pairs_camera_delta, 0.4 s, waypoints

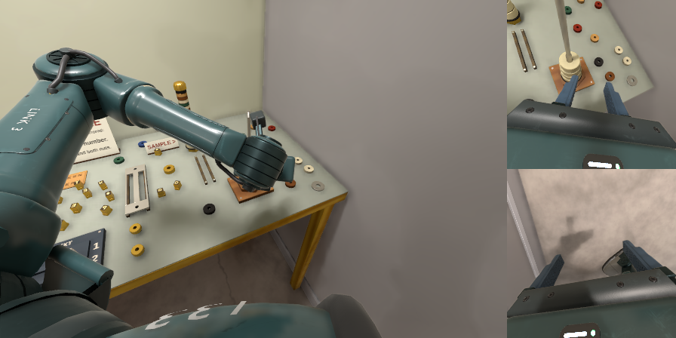R 325 894 434, -3 86 51, -83 26 -49, 110. L 32 1 495, 11 5 99, 99 10 -11, 49. Base. Head 21 42. Camera 1274, 0 -74 -67

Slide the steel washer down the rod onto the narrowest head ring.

R: position x=+0 y=+0 z=+0 | L: position x=+93 y=+9 z=+20 rotation rx=-0.5 ry=+0.0 rz=-0.1 | base forward=+0 left=+0 turn_left=+0.0 | head pan=+0.0 tilt=-0.1
